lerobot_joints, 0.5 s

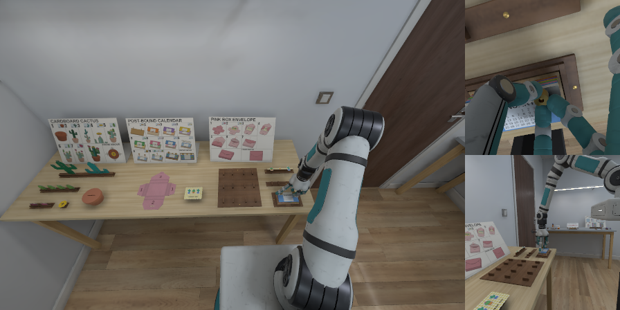R joints 22 50 108 0 22 137, 510 -181 46, 0 0 -100, -93 -36 0, 10, tips 0 -14 146, 89 -29 145, 8 9 146, -7 11 147, -95 -31 143. Torso joints 797. Base. Camera 21 183 936, 66 -2 -75, -3 -100 0
{"j1.pos": 22.0, "j2.pos": 49.7, "j3.pos": 108.0, "j4.pos": 0.3, "j5.pos": 22.3, "j6.pos": 136.5, "grip.pos": 7, "thumb_x.pos": 0.0, "thumb_y.pos": -14.0, "thumb_z.pos": 146.3, "index_x.pos": 89.3, "index_y.pos": -29.0, "index_z.pos": 145.3, "middle_x.pos": 7.9, "middle_y.pos": 9.4, "middle_z.pos": 146.1, "ring_x.pos": -7.2, "ring_y.pos": 11.1, "ring_z.pos": 147.0, "little_x.pos": -94.9, "little_y.pos": -30.6, "little_z.pos": 143.3, "t1.pos": 797.1, "forward.pos": 0.0, "left.pos": 0.0, "turn_left.pos": 0.0}

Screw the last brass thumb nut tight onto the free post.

{"j1.pos": 21.9, "j2.pos": 49.7, "j3.pos": 107.9, "j4.pos": 0.5, "j5.pos": 22.4, "j6.pos": 168.7, "grip.pos": 0, "thumb_x.pos": 0.0, "thumb_y.pos": -6.1, "thumb_z.pos": 141.5, "index_x.pos": 89.6, "index_y.pos": -29.3, "index_z.pos": 145.1, "middle_x.pos": 4.3, "middle_y.pos": 4.4, "middle_z.pos": 142.9, "ring_x.pos": -4.4, "ring_y.pos": 2.0, "ring_z.pos": 142.0, "little_x.pos": -99.8, "little_y.pos": -32.5, "little_z.pos": 139.4, "t1.pos": 797.1, "forward.pos": 0.1, "left.pos": -0.1, "turn_left.pos": 0.0}
